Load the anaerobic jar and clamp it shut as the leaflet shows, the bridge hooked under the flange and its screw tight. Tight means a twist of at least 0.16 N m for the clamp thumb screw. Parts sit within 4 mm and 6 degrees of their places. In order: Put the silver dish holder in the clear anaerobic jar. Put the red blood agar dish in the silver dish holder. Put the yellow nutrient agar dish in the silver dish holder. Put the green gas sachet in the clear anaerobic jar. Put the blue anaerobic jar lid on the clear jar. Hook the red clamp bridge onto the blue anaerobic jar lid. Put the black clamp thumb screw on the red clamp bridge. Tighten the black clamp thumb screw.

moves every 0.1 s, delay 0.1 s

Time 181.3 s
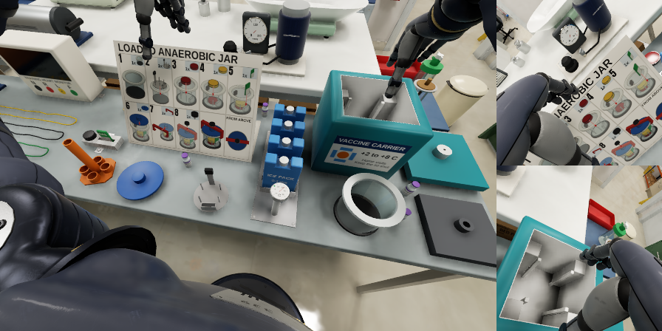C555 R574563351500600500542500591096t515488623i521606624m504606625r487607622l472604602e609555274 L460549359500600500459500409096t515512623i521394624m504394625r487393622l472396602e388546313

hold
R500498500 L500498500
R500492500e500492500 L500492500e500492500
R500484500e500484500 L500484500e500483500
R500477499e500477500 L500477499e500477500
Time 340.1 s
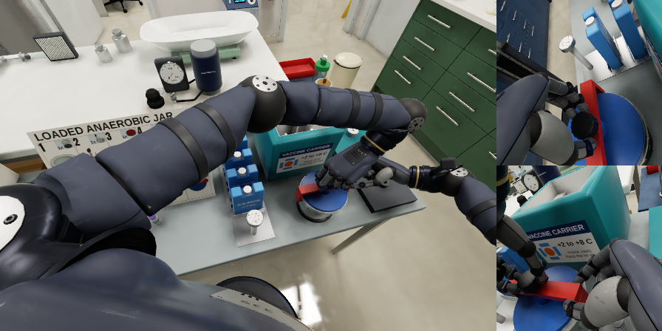C555 R573629328415547476473500596011t515527624i515562626m507545562r490542556l478541551e622587241 L554623323500600500588501548032t515478624i525430625m506431626r490457556l478458551e504559323

R500500500
Lt500501500m500497500r500500503l500501501
Rt499510497r500501500l500501500 L500500500500496500500i499499500r500503506l500502505
L500500500500477500500i499500500r500501504l500501504
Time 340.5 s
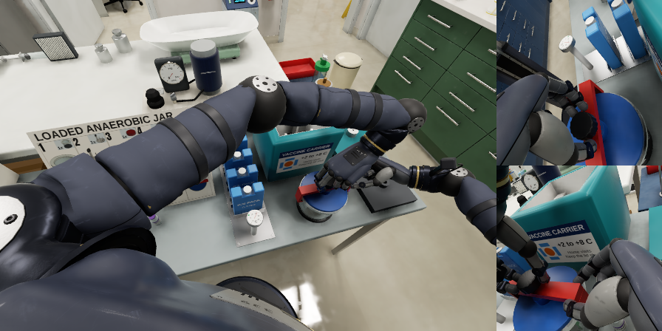C555 R573629328415547476473500596011t515527624i515562626m507545562r490542556l478541551e622587241 L554623323499600500587501549038t515480624i525427625m506427626r490457558l478459551e504559323

L500500500501456500500m501500500r500503504l501501506e480507514
L499500501501446500500r500502503
Rt500508498 L499500501500444499500r500501503l501501504e458506526
L499500500500443499500r500500502l500500502
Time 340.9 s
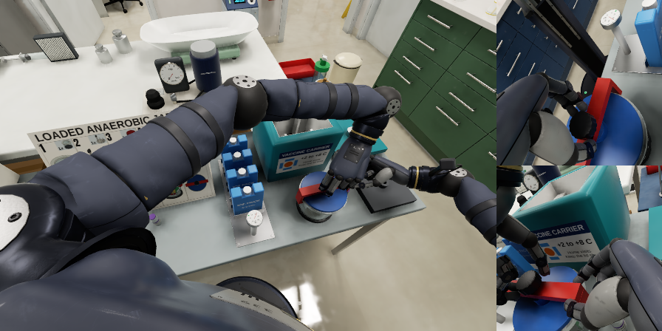C555 R573630328415547476473500596010t515528624i515562626m507545562r490543556l478542551e621587241 L554624323499600501551500586039t515480624i524427625m506426626r490461563l479461558e496562328

L500499500500443499500e446504525
L499499500499444499500r500499501
L499499500499444499500r500499501e446497517
L500499500500447499500
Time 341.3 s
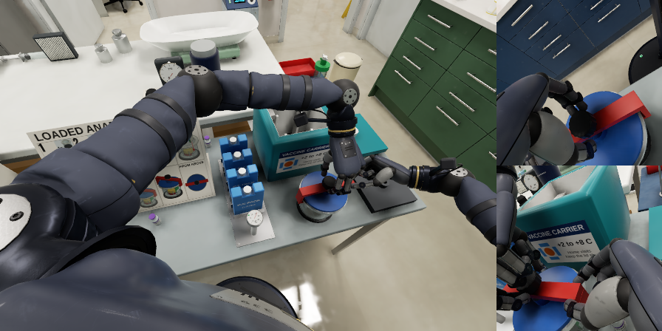C555 R573629328415547476473500596010t515528624i515562626m507545562r490543556l478542551e621587241 L554623323499600500462499592039t515480624i524427625m507426625r490460565l478461560e475564338

L500499500500451499500e462479510
L500499499500457499500
L500499499500465499500
L500499499500470499500
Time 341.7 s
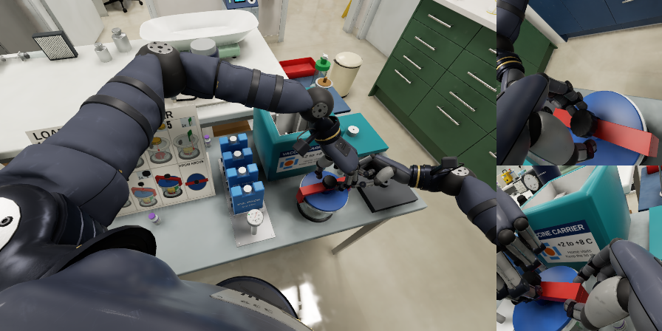C555 R573628328415547476473500596010t515528624i515562626m507545562r490543556l478542551e622587241 L554622323498600500415499553039t515480624i524427625m507426625r490460566l478461560e460556342

L499500500500471499500e500469500
L499500500500471500500
L500499499500472500500
L500500499500472500500
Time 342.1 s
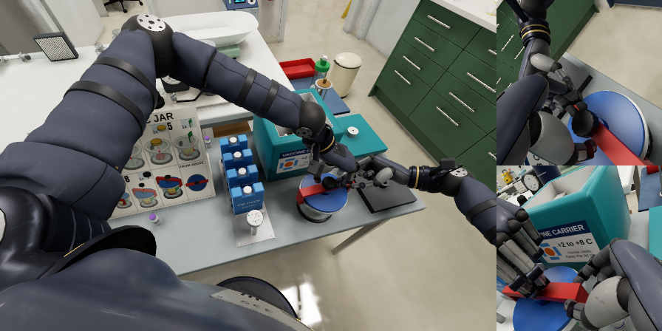C555 R573629328415547476473500596010t515528624i515562626m507545562r490543556l478542551e622587241 L554624323499600500400499507039t515480624i524427625m507426625r490460566l478461560e458545342

L501500500500472500500
L500500500500465500500
Re500500499 L500500500501456500500e516518498
L501499500501449500500
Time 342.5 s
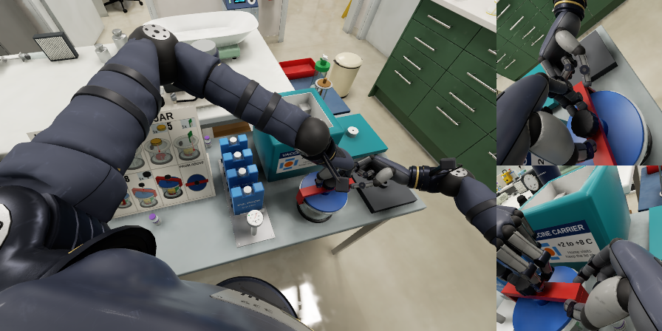C555 R573629328415547476473500596010t515528624i515562626m507545562r490543556l478542551e622587241 L554623323499600499408499461039t515480624i524427625m507426625r490460566l478461560e459549342

L502499500501445500500e539516492
L501500500501444500500
L500501500501444500500e547516484
L500501499500443501500
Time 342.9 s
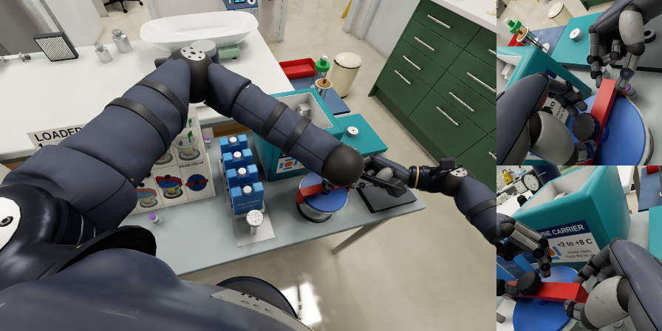C555 R573629328415547476473500596010t515528624i515562626m507545562r490543556l478542551e621587241 L554623323500600500464500407039t515480624i524427625m507426625r490460566l478461560e473556339

R500500500 L500500499500443501500e545509479
L500500499500456501500t501499500e534501483
L500500499501478502500
hold
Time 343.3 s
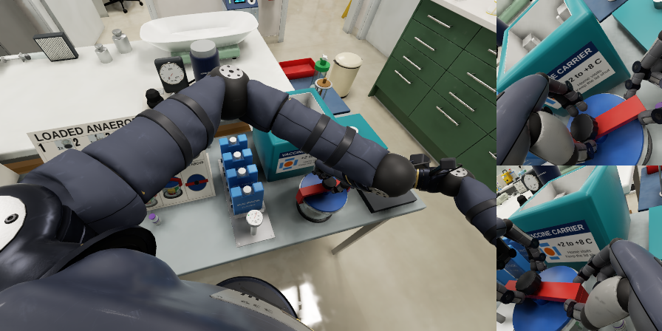C555 R573629328415547476473500596010t515528624i515562626m507545562r490543556l478542551e621587241 L554623323501600500532500405039t515481624i524427625m507426625r490460566l478461560e490560332

Lt500499500
L499500500t500495500i500504500m500505500
hold
Lt500501500i500504500m500506500
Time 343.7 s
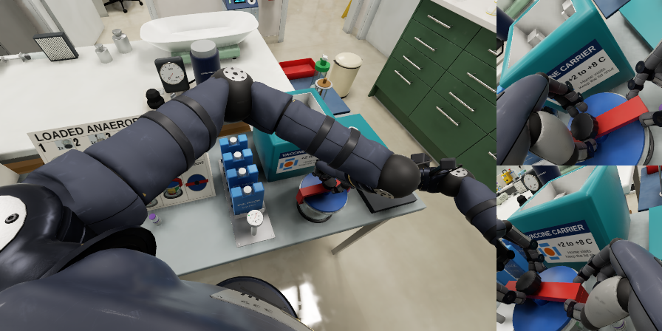C555 R573629328415547476473500596010t515528624i515562626m507545562r490543556l478542551e621587241 L554623323499600500534501406035t515479624i524429625m507429626r490460566l478461560e492561331

Lt500502500i500504500m500506500
Li500504500m500501500
Li500504500
Li500505500
Lt500493499i499502500m500505499
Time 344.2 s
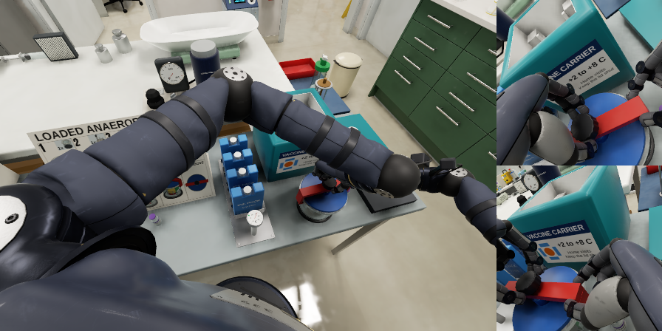C555 R573629328415547476473500596010t515528624i515562626m507545562r490543556l478542551e621587241 L554623323499600500534501406032t515480625i524434625m507433626r490460566l478461560e492561331

Lt501487498i499504499m499507498r500500497l501500497
Lt501486497i499504498m499507497
L500500500499512499500t501486498i499506498m500507498r500500497
Rt501509498 L500500501499534499500i499507498m500507498r500500497l501500498
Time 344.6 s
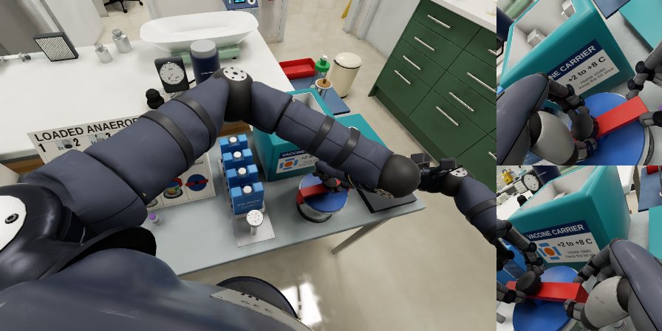C555 R573629328415547476473500596010t515528624i515562626m507545562r490543556l478542551e621587241 L554623323499600500534501406029t515479624i524434625m506435625r490460563l479461557e492561331

L499500501500550500500l501499498e467480518
L499500500500556500500t500486497r500500497l500500498
L499500500500556500500t499484496i499508498m500508497r500500497l500500498e456481517
L499500500499556500500t499482496i499509498l500500498
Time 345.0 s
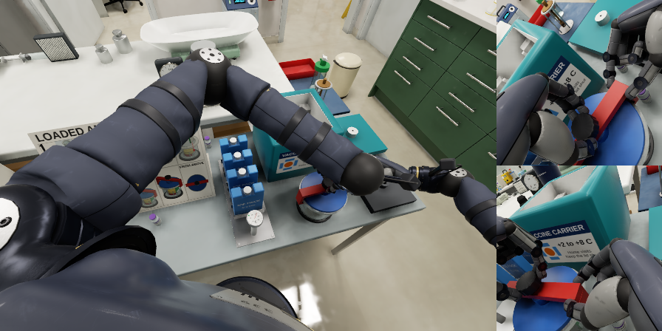C555 R573630328415547476473500596010t515528624i515562626m507545562r490543556l478542551e621588241 L555624323499600500472500404029t516478625i523434625m506435625r490460560l479460555e479555337

L499500500499556500500m500509497r500499498l500499498e457485510
L499500499499555500500r500499498l500499498e466481506
L499500500499548499500i499510497
L499500500499536499500e493476499
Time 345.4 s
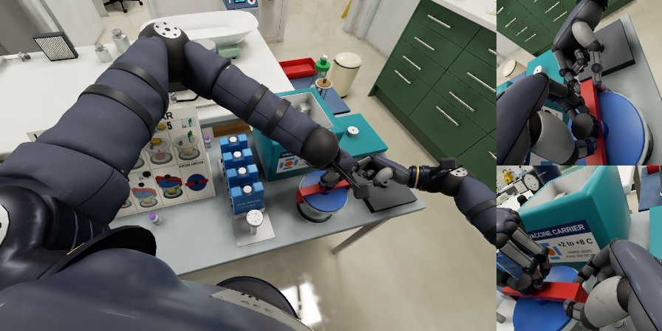C555 R573629328415547476473500596010t515528624i515562626m507545562r490543556l478542551e622587241 L555623323498600500410499455028t516477625i524434626m507434626r490459558l479460552e463546342

L499500500499526500500t498483496r500499499l500499499
L499500500499522500500
L500500501499522500500
L500500502500522500500t500483496m499511496r499498499e501503500
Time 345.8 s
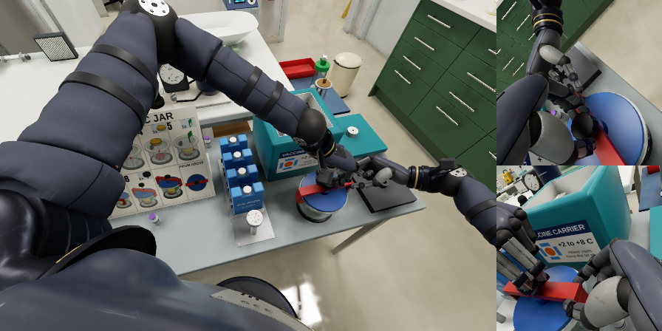C555 R573629328415547476473500596011t516527624i515562626m507545562r490543556l478542551e621587241 L554623323499600500400499499028t515477624i524434625m507434626r490458556l478459551e461538341

L500500501500523500500e490528505
L500500500499524500500t500486497i498508498m500509497e486544506
L499500501499525500500t500488497i499507498m500508497e492544503
L499500500500527500500e499542499
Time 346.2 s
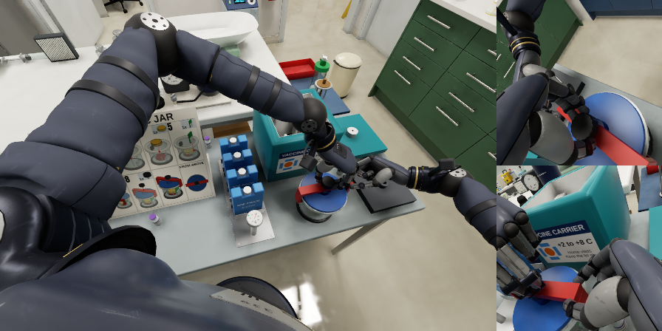C555 R573630328415547476473500596011t516527624i515562626m507545562r490543556l478542551e621587241 L554624323500600500404499528028t514477625i524434625m506434626r490457556l478458551e459547342

L500500499500536501500e511544495
L500500500500547501500
Rt499510498 L499501500500554500500t501486497
L500500500500556500500t501484497i498507498m500508497
